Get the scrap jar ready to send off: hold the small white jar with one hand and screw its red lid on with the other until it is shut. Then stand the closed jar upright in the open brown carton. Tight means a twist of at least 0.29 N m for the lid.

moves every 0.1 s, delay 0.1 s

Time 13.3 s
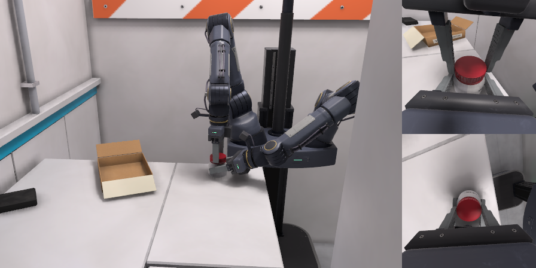C522 R515640540500600500534500594056e518531600 L512650541417540539542500591066e624582535

R500501500500527501500
R500500501499528501500
R500500501499525500500
R501499501500498500500 L501499501500500500500
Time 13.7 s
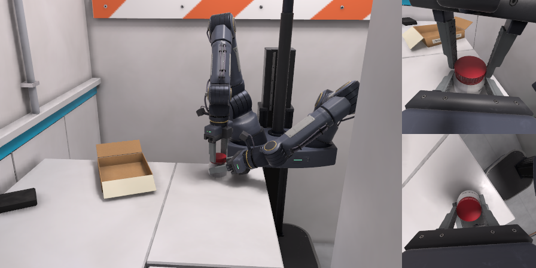C522 R515640540500600500568500573056e521531600 L512650542418540540544500590066e624582535

hold
hold
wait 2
R501499501500497501500 L501499501500502500523
L501498501500502500528
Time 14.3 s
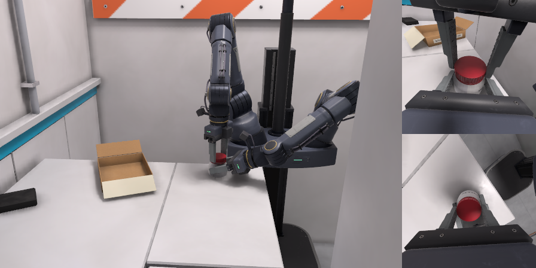C522 R515640540500600500562500578056e520531600 L512650541417540538542500591066e624582535

R501499501499497501500 L505495499
L510489497500501500533
L519481493
R501498501 L525474490499501499508
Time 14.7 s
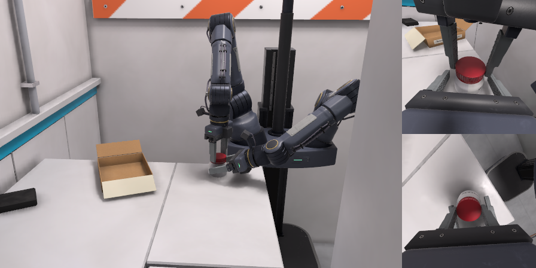C522 R515640540499600499560501580056e520531600 L514648541417540539543500590098e626581535

R501492501500501500500 L531469487498501496500
R499483501 L534466485497500493500
R495471500 L533466486496500490500
R487462500 L530470488495500490500
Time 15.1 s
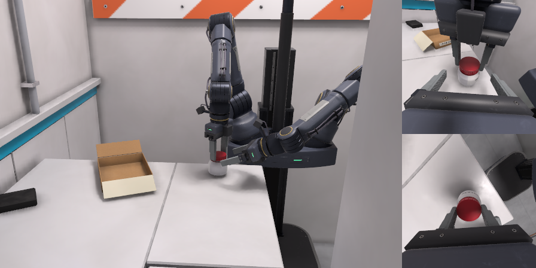C522 R515637540499600500560501580056e519530602 L525636535419545538543500590106e634568540

R472466499 L522478491496501492500
R457475498 L515486494497500494500
R448488497 L507494497
R444494496
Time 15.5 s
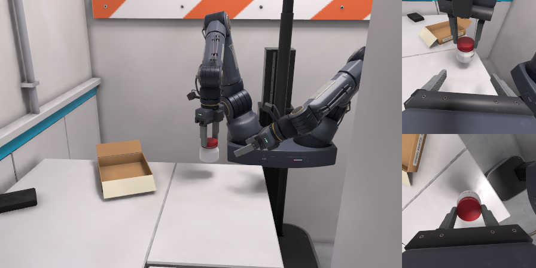C522 R502624539500600499560501580056e515530608 L535626530426557535543500590106e636556549

R443499497
R443499497
R443499497
R443499496 L501499501
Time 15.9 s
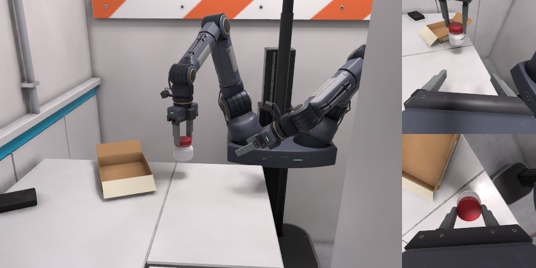C522 R479623537500600500560500580056e513533599 L535626530426557535543500590106e636556549

R443499496
R444499497
R444499497
R445499497
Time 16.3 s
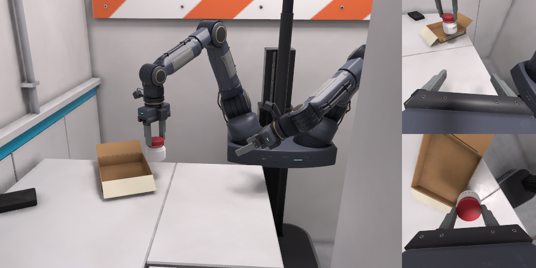C522 R458623536500600500560500580056e509538590 L535626530426557535543500590106e636556549

R448501497
R456503498
R469507499
R482509499
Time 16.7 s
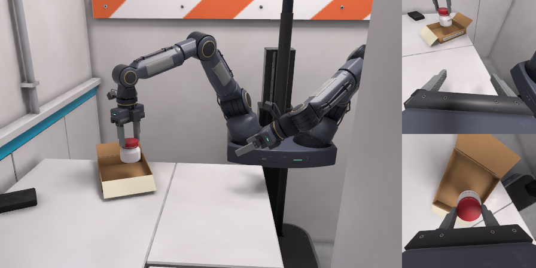C522 R434625535500600500560500580056e497550579 L535626530426557535543500590106e636556549

R494506500
hold
hold
hold
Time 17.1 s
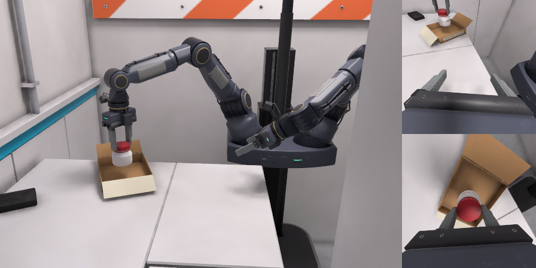C522 R431627534500600499560501580056e496551578 L535626530426557535543500590106e636556549

hold
hold
hold
R502499501
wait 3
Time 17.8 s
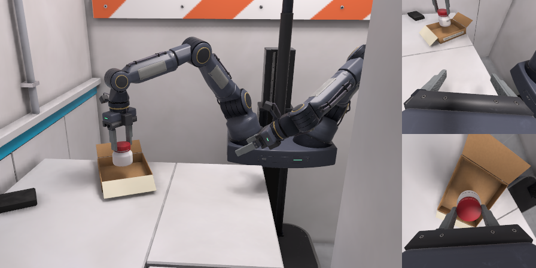C522 R432627534499600499560501580056e496551578 L535626530426557535543500590106e636556549

R501503501
R501509501
R501516501
R501520501
R501519502
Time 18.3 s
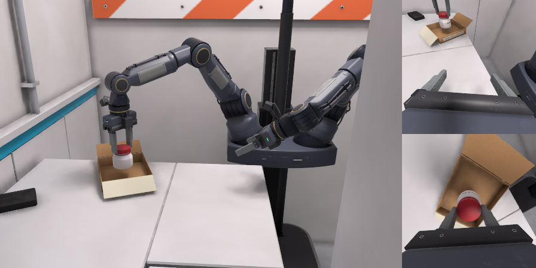C522 R432632534500600500560501580056e495553576 L535626530426557535543500590106e636556549

R501516502
R501512501
R501508501
R501503501
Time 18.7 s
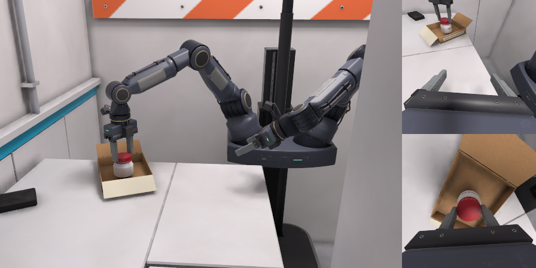C522 R432638535500600500560501580056e494554576 L535626530426557535543500590106e636556549

R501500501
hold
hold
R501500501500500499524
R501499501
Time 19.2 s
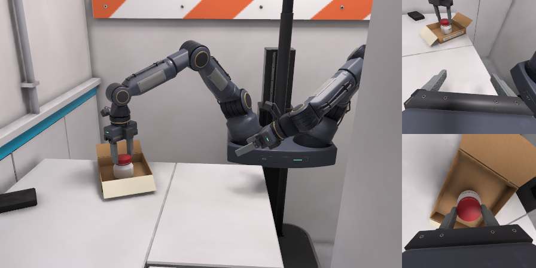C522 R432639534500600500560500580056e494554575 L535626530426557535543500590106e636556549

R501493501
R501484501
R501471501499500501500
R501463501497501502504
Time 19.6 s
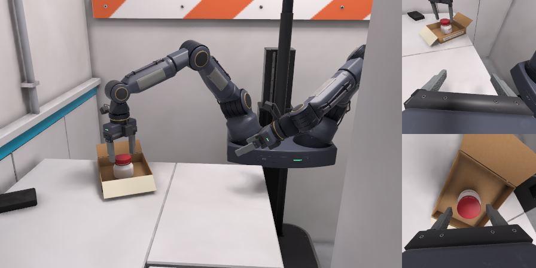C522 R432634535500600499560501580080e495553577 L535626530426557535543500590106e636556549

R501458499490501506500
R500458498482500511507
R500464498478500513500
R500471498477500514506
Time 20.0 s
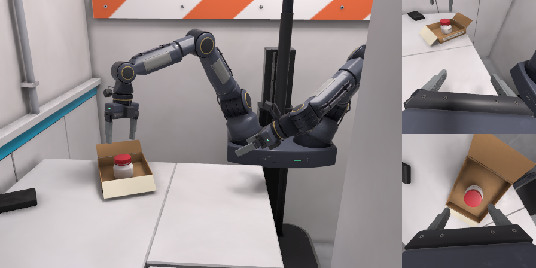C522 R431618534487597478559525577091e501541590 L535626530426557535543500590106e636556549

R500476496477500514500
R500478497477500514503
R500481498479500513500
R500484498481500511500
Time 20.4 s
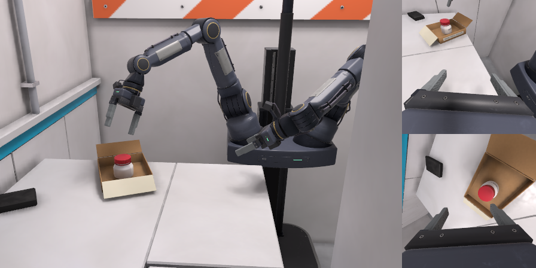C522 R431610532470581450551558563100e506534608 L535626530426557535543500590106e636556549

R501488499486500508500
R500491500491500506500
R501495501496500503500
hold
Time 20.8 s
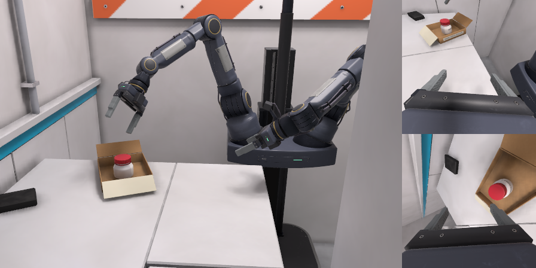C522 R431606532463570439545571554100e507533614 L535626530426557535543500590106e636556549

R501499501
hold
hold
hold
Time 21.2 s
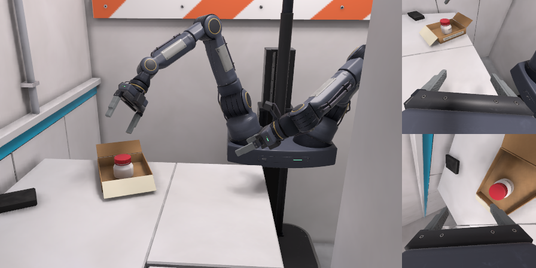C522 R431606532463570439545571554100e507533614 L535626530426557535543500590106e636556549

hold
hold
hold
hold
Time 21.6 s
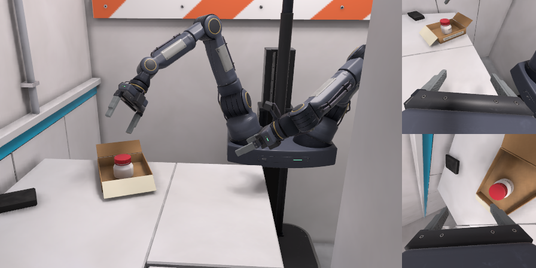C522 R431606532463570439545571554100e507533614 L535626530426557535543500590106e636556549

done
